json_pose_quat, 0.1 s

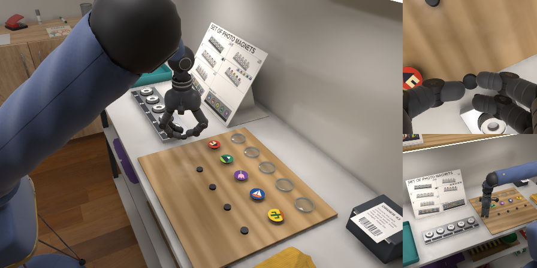R 665 -70 64, 1 1 -100, -86 51 0, 10, tips 0 -17 159, 15 17 161, -15 14 159. Base. Camera 338 -868 672, 36 74 -57, 90 -44 0
{"arm": {"position": [0.665, -0.070, 0.064], "rotation": [0.006, -0.497, 0.867, 0.001], "gripper": 0.010, "thumb": [0.000, -0.017, 0.159], "index": [0.015, 0.017, 0.161], "middle": [-0.015, 0.014, 0.159]}, "base": [0.000, 0.000, 0.000]}

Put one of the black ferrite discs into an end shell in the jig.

{"arm": {"position": [0.666, -0.017, 0.072], "rotation": [0.005, -0.498, 0.867, 0.001], "gripper": 0.000, "thumb": [0.000, -0.016, 0.157], "index": [0.015, 0.013, 0.159], "middle": [-0.015, 0.013, 0.159]}}
